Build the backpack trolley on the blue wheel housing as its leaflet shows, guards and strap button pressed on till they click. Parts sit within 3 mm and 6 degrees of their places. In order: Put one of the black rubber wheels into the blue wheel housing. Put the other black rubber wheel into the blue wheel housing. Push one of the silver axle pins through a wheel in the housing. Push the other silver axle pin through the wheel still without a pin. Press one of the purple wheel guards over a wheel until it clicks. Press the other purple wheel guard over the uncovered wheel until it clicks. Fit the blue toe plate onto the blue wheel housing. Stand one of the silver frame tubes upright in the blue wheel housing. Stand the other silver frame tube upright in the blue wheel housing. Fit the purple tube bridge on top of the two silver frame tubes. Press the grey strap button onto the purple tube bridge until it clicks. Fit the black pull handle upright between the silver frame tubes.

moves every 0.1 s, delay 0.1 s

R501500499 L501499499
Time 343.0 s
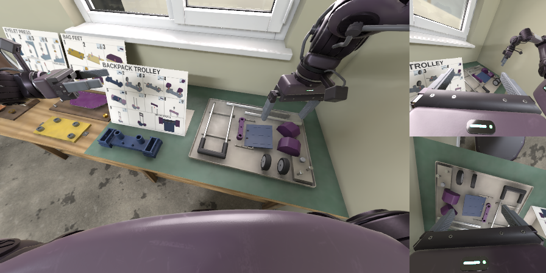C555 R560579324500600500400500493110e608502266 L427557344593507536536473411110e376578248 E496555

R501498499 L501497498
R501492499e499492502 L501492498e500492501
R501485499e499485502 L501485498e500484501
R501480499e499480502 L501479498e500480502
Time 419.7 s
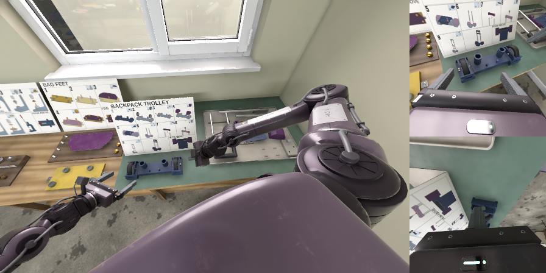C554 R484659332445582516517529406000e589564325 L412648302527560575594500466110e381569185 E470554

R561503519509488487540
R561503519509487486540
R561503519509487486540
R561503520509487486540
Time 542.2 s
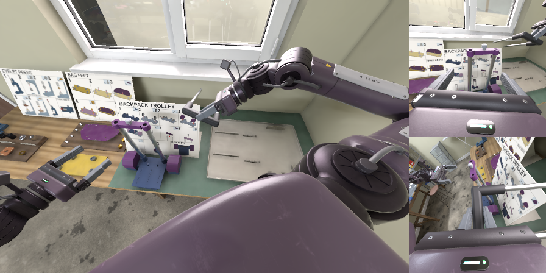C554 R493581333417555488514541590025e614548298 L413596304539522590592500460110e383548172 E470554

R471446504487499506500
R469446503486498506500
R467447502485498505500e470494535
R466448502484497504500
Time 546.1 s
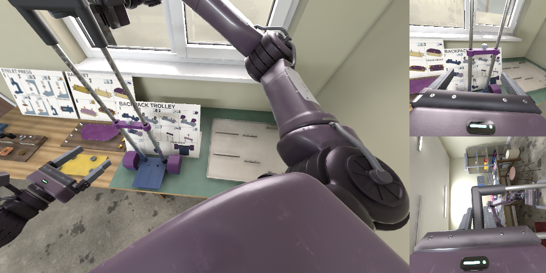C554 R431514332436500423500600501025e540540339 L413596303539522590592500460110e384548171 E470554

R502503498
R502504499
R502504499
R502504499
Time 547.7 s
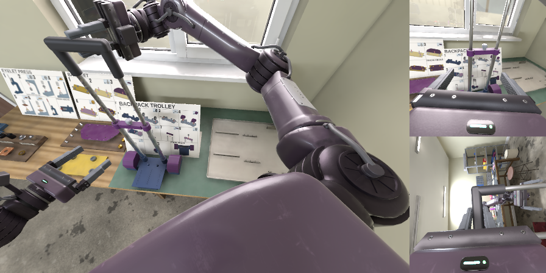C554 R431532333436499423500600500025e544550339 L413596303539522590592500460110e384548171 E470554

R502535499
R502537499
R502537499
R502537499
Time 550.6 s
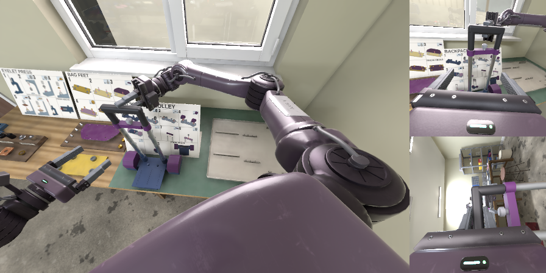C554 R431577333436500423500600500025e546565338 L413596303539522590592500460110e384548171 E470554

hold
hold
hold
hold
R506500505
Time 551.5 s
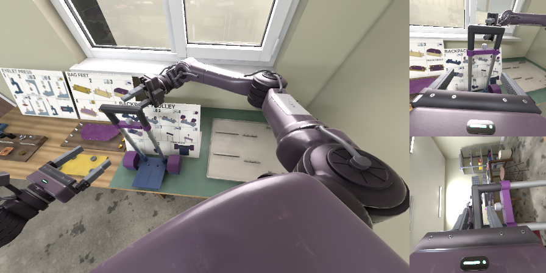C554 R436577339436500423500600500042e547563338 L413596303539522590592500460110e384548171 E470554

R536497514
R541495510
R542495507
R539495505
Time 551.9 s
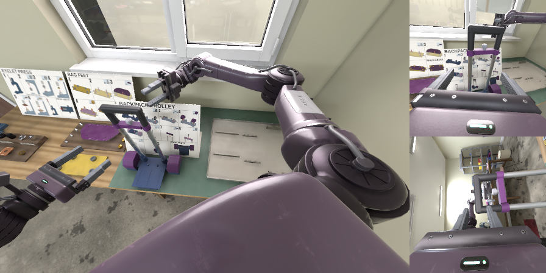C554 R452576346435500424500600500042e557560338 L413596303539522590592500460110e384548171 E470554

R532496504
R519498502
R508499500
hold
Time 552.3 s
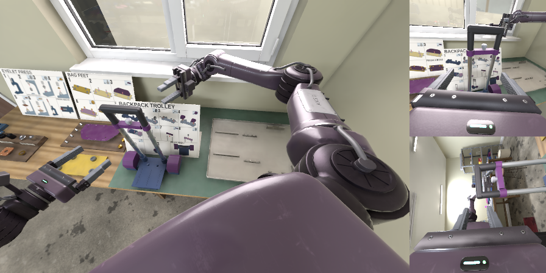C554 R463575348436500424500600500042e566557337 L413596303539522590592500460110e384548171 E470554

hold
hold
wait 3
R500499499
hold
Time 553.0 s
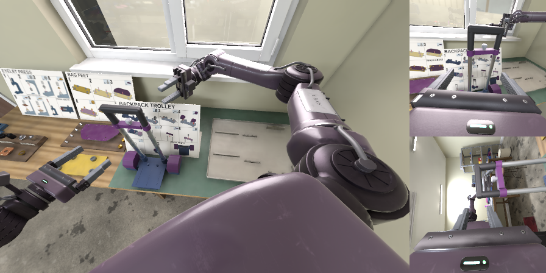C554 R463575347436500423500600500042e566557337 L413596303539522590592500460110e384548171 E470554

R500499499
hold
hold
hold
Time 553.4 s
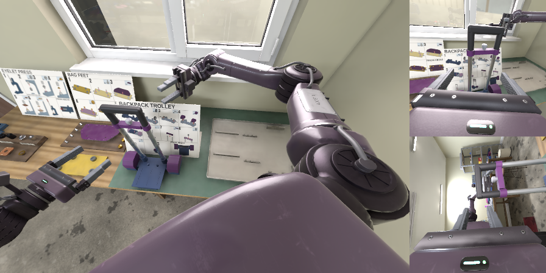C554 R463575348436500423500600500042e566557337 L413596303539522590592500460110e384548171 E470554

hold
hold
hold
hold
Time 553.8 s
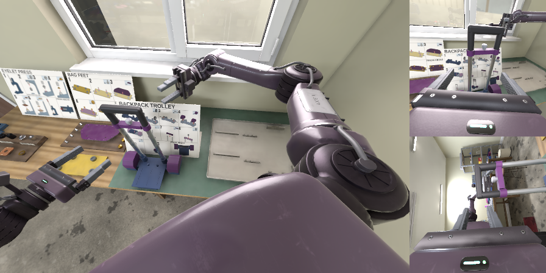C554 R463575348436500423500600500042e566557337 L413596303539522590592500460110e384548171 E470554

done
